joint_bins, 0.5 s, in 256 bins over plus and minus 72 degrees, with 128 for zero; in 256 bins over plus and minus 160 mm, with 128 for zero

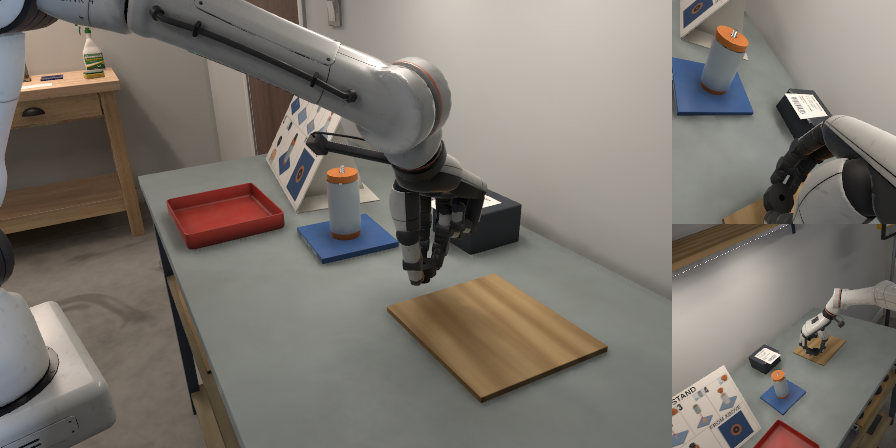R joints 40 22 94 25 63 -103, 600 -283 894, 0 0 -100, 91 41 0, 30, tips 21 41 176, 34 92 178, 9 92 178, -14 60 80, -31 59 73. Torso joints 396. Base. Camera 88 -764 1271, 55 73 -41, 78 -62 -6

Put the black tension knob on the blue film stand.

118 130 114 114 158 106 29 129 131 127 128 126 128 128 126 128 128 128 128 128 128 128 128 128 128 128
